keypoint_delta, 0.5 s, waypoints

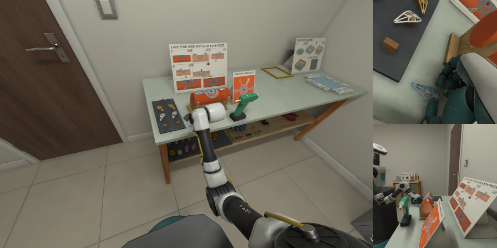R 83 510 460, -1 100 3, -26 -3 97, 16, tips 17 25 106, 17 68 107, 6 43 74, -10 40 66, -21 39 59. Base. Camera 506, 5 74 68, 100 -6 0

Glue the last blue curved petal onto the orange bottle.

R500501500500501495498500504t500500501i500499500m500500500r500500501l500500501
